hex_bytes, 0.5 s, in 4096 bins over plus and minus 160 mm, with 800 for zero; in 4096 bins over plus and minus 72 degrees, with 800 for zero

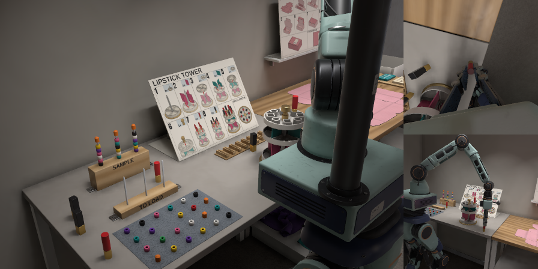R 461 597 1223, -1 100 0, 94 1 -33, 18. Base. Camera 1408, -1 43 90, 100 3 0

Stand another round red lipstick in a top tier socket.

7FF800776800800800FFA800800800
